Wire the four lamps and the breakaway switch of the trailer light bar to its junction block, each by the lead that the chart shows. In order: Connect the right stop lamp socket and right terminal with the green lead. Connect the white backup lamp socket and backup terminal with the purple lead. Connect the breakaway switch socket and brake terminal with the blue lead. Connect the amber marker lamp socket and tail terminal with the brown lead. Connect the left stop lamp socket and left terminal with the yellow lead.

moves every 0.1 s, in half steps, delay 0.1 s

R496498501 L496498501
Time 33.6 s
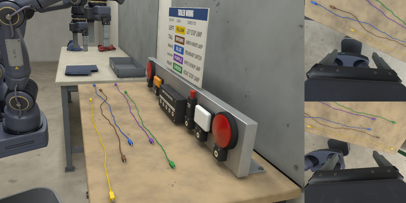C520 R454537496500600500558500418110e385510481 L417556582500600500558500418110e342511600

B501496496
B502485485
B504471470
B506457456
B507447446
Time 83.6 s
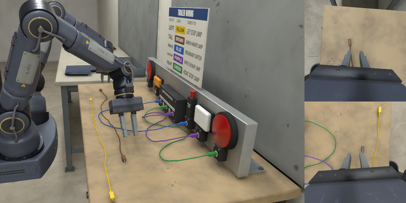C520 R485610454517589457407500464026e423515440 L436611634487589544596500528026e389513574

R472522473 L461520532
R480516482 L473516521
R488508490 L485508508
hold
hold
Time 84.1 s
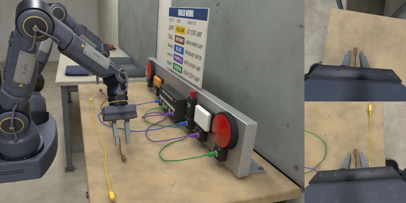C520 R481614451515589456405500468026e422514439 L430614639485589544595500532026e390514576

hold
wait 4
R502508494500502500500 L499508504500496500500
R503518488500504500500 L497516510500492500500
R503528488500504500500 L497526512500490500500
R501532490500504500500 L495530509500488500500
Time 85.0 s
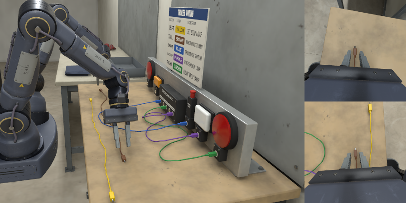C520 R481617449514589456405500470026e424515439 L430617641483589543593500536026e393516577

R500534494500504500500 L496532505501490498500
R499530496 L497528503
R499522498 L498522499500498500500
R498514499 L498516499
R498506499 L498508499
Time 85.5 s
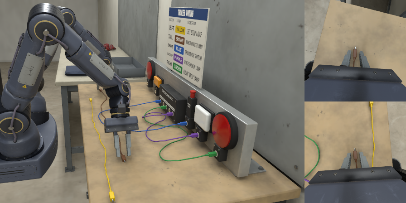C520 R482624448513589456404500472026e429517441 L430624642481589542591500540026e399519577

hold
hold
R498500499500500500474 L498498499500500500474
hold
hold
hold
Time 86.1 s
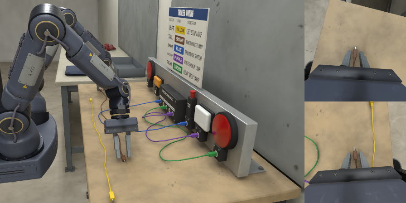C520 R482625448513589456404500472026e429517441 L430625642481589542591500540026e400519577

hold
hold
hold
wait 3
R505486506 L507484498
R513470512 L517468499
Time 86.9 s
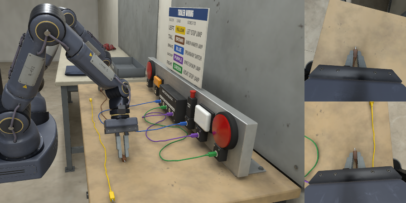C520 R482625448513589456404500472012e429517441 L430625642481589542591501540012e399519577

R527454522500498500500 L536454498501506498500
R540448533500494500500 L551448498500514500500
R546452543500484500500 L554454499500524500500
R546458549500472500500 L551464498500534500500
R542468548499464498500 L543474496500538500500
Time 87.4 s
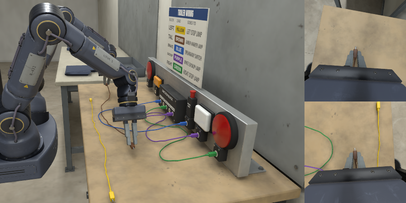C520 R491613456516589457407500465012e429517443 L441614641486589544596500529012e396517577

R538474549501462498500 L546478493501540498500
R534480549500462500500 L544482492501538498500
R531482553500462500500 L546482491500538500500
R527486556501462498500 L545484488500538500500
R526488555501464498500 L546486484500540500500
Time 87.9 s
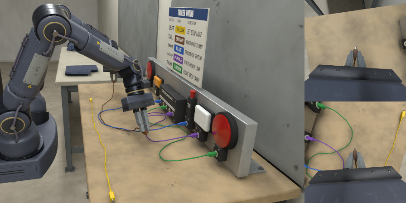C520 R501608470530589465424500435012e431518446 L453609639502589546600500494012e394516578

R523490559500462500500 L545488482501540498500
R518492559500462500500 L543490481501538498500
R516494559500462500500 L544490479500538500500
R516494561502464501500e517510505 L545492476500538500500
R513498562502464501500e519512506 L543496473500538500500
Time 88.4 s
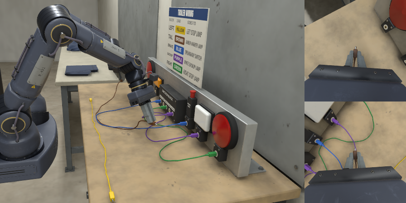C520 R507606485540589476450500414012e434519449 L465606635519589543592500460012e392517580

R511498562501464498500 L541498472498540499500
R507498562501462498500 L542496471498540499500
R507500562500462500500 L540498470501538498500
R505502560500462500500 L539500468501538498500
R505504562500464500500 L537502467500538500500
